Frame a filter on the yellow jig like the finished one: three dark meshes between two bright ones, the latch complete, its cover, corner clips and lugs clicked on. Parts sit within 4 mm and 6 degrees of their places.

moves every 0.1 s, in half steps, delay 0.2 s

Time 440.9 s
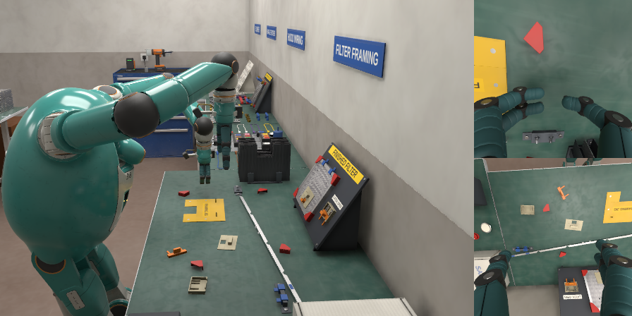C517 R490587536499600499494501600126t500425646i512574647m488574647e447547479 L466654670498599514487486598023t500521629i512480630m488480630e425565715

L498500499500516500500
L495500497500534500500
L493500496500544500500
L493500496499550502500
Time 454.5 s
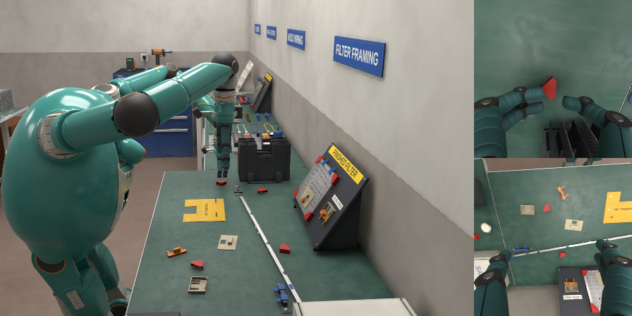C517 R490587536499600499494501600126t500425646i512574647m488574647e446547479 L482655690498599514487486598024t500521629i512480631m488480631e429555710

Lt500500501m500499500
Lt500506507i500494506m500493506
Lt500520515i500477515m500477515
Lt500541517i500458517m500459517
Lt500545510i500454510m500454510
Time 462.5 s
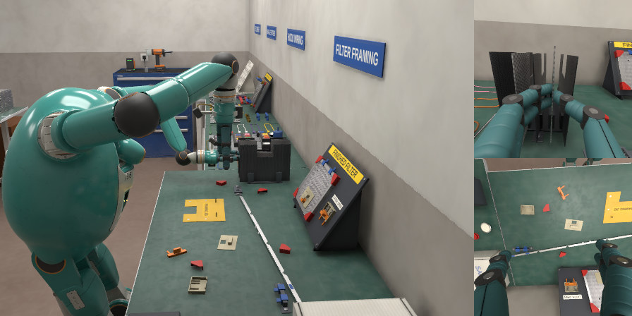C517 R490587536499600499494501600126t500425646i512574647m488574647e447547479 L502637701600500506506500400000t500506645i512493646m488493646e407578724

L503392499
L502390501
L498394499501502498500
L491416488511510492500
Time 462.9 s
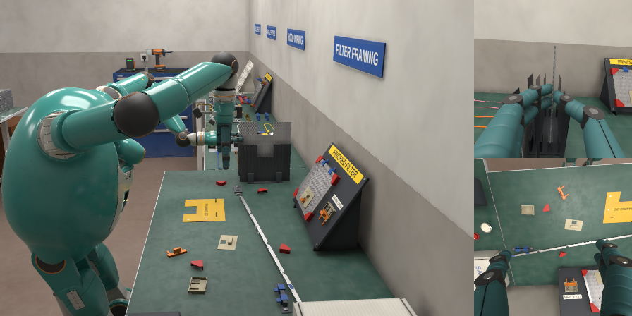C517 R490587536499600499494501600126t500425646i512574647m488574647e446547479 L502616701600500506506500400000t500506645i512493646m488493646e398563726

L482448474522520485500
L473482465530530478500
L468504462536536472500
L466516459537538470500
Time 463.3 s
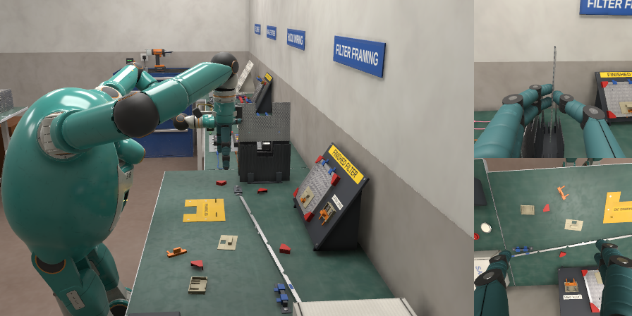C517 R490587536499600499494501600126t500425646i512574647m488574647e447547479 L499598698600495499499508400000t500506645i512493646m488493646e389555726

L465518456538538473500
L466520454538538473500
L466526454539538471500
L466534454539538471500
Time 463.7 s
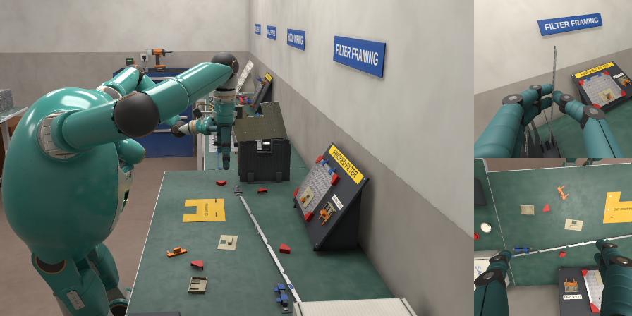C517 R490587536499600499494501600126t500425646i512574647m488574647e447547479 L492599689593480469478537410000t500506645i512493646m488493646e389558727

L465538456539538471500
L467544457538538473500e534522496
L468550458538538473500
L469558456538538473500
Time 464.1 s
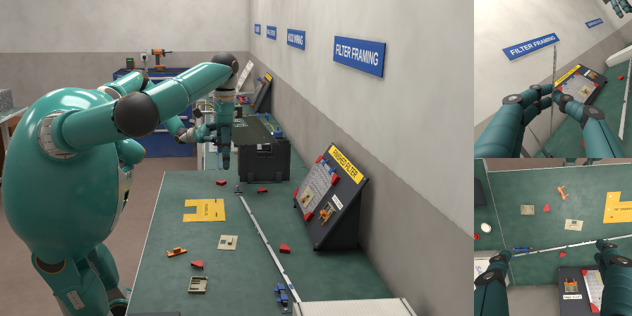C517 R490587536499600499494501600126t500425646i512574647m488574647e447547479 L484606678575475439467566433000t500506645i512493646m488493646e394564727

L468570455539538474500
L469570456538538473500
L468572455539538471500
L467574452540538472500
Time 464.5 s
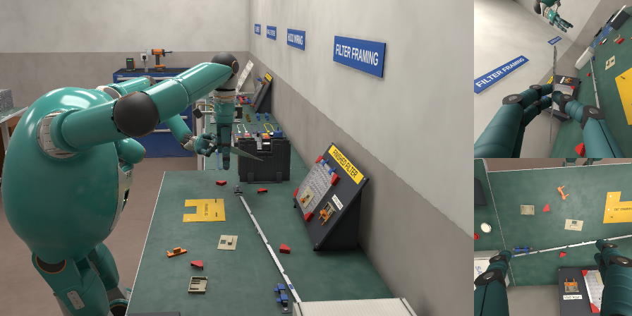C517 R490587536499600499494501600126t500425646i512574647m488574647e446547479 L477619668550483415469588464000t500506645i512493646m488493646e402570726

L469570453539536474500
L471566457537534474500
L473558462530532478500
L481542472523524483500
